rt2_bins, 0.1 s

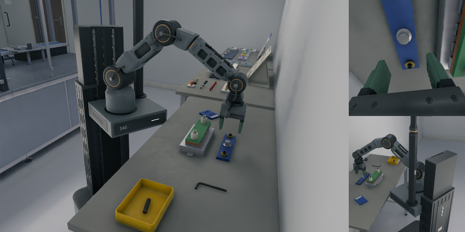R 526 264 84, 1 0 -100, -84 -54 -1, 66. Base. Camera 1076 -477 520, -71 57 -41, 60 79 6

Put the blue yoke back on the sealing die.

0 133 121 120 128 128 128 77 128 128 128
